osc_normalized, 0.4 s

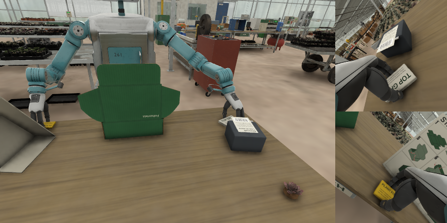R 484 -390 835, 2 0 -100, 100 -5 2, 45, tips 15 15 124, 21 75 126, 4 76 126. L 622 478 835, 1 0 -100, -94 -35 -1, 50, tips 15 -9 124, 21 -74 125, 4 -75 125. Base. Camera 1249 -22 1287, -84 23 -49, 24 97 3

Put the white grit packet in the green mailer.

[0.000, 0.012, 0.094, 0.000, 0.000, 0.000, 0.37, 0.000, 0.000, 0.000, 0.000, 0.000, 0.000, 0.000, 0.000, 0.000, -0.025, -0.011, 0.105, 0.000, 0.000, 0.000, 0.26, 0.000, 0.000, 0.000, 0.000, 0.000, 0.000, 0.000, 0.000, 0.000, 0.000, 0.000, 0.000]
